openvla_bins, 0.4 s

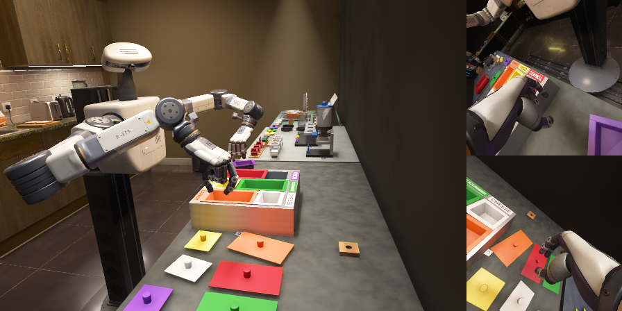R -37 83 774, 7 96 28, 97 1 -26, 30, tips 15 24 124, 24 69 125, 6 69 125, -10 40 66, -21 39 60. L 23 9 1339, 6 96 27, 67 -24 70, 27, tips 10 -16 124, 22 -72 125, 6 -44 74, -9 -40 66, -22 -39 60. Base. Camera 1282, -6 -96 -27

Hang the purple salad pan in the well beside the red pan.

128 128 128 128 128 128 79 128 128 128 128 128 128 128 128 128 128 128 128 128 128 128 144 113 201 128 128 128 74 128 128 128 128 128 128 128 128 128 128 128 128 128 128 128 128 128 128
